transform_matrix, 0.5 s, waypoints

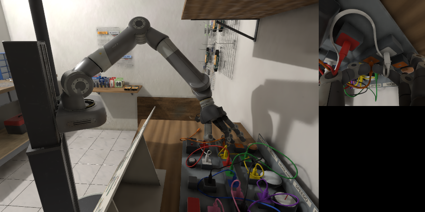R 593 -372 923, 9 -56 -82, 99 17 -1, 3, tips 0 -16 160, 30 95 176, 0 11 162, -30 95 176. Base. Camera 87 -882 1336, 37 87 -34, 92 -39 0
matrix: -0.141 0.986 0.088 0.593 0.809 0.166 -0.564 -0.372 -0.571 -0.008 -0.821 0.923; gripper: 0.003; thumb: 0.000 -0.016 0.160; index: 0.030 0.095 0.176; middle: 0.000 0.011 0.162; ring: -0.030 0.095 0.176
base: 0.000 0.000 0.000

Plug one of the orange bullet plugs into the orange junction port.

matrix: -0.142 0.986 0.086 0.593 0.811 0.166 -0.562 -0.372 -0.568 -0.010 -0.823 0.911; gripper: 0.000; thumb: 0.000 0.010 0.140; middle: 0.000 -0.028 0.128; ring: -0.030 0.095 0.177
